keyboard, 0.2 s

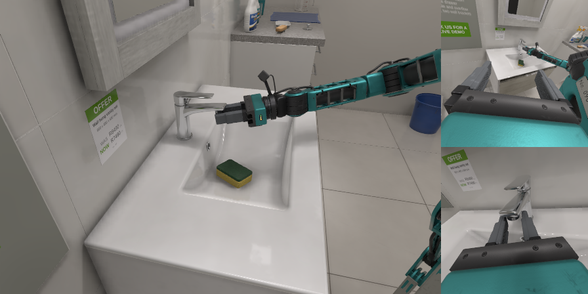R -4 376 693, -99 16 -3, -3 0 100, 31. L 419 84 114, -71 26 66, 68 -1 74, 94. Camera 1275, 0 57 82, 100 0 0

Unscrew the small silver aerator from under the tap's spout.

R> q9
